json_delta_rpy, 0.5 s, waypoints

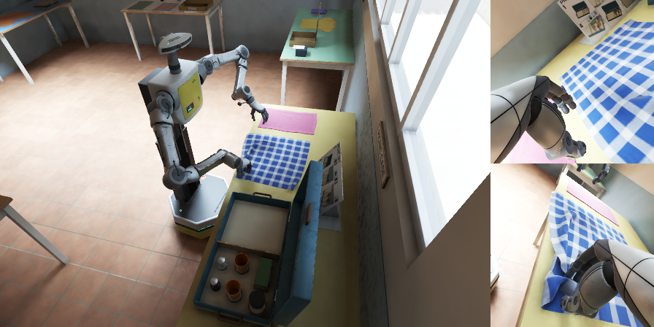R 479 -109 23, 0 -1 -100, 21 98 -1, 33, tips 15 26 134, 25 75 136, 6 76 135, -11 76 131. L 433 300 127, 3 0 -100, -100 3 -3, 59, tips 12 -13 134, 24 -88 135, 6 -88 135, -12 -89 131. Base. Camera 1010 -1189 1326, -30 63 -71, 92 38 -5

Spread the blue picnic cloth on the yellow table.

{"right": {"position": {"x": -0.4, "y": 0.0, "z": -0.4}, "rotation": {"roll": 0.0, "pitch": 0.0, "yaw": -0.1}, "grip": 0.18, "thumb": {"thumb_x": 1.5, "thumb_y": 6.6, "thumb_z": 0.0}, "index": {"index_x": 0.0, "index_y": -10.1, "index_z": -0.4}, "middle": {"middle_x": 0.0, "middle_y": -8.3, "middle_z": 0.0}, "ring": {"ring_x": 0.0, "ring_y": -8.7, "ring_z": 0.0}}, "left": {"position": {"x": 0.5, "y": 0.0, "z": -0.2}, "rotation": {"roll": 0.1, "pitch": -0.5, "yaw": 0.0}, "thumb": {"thumb_x": -0.4, "thumb_y": 0.2, "thumb_z": 0.0}, "index": {"index_x": 0.0, "index_y": -0.2, "index_z": 0.0}, "middle": {"middle_x": 0.0, "middle_y": -0.1, "middle_z": 0.0}, "ring": {"ring_x": 0.0, "ring_y": -0.2, "ring_z": 0.0}}, "base": {"forward": 0.5, "left": -0.3, "turn_left": 0.0}}
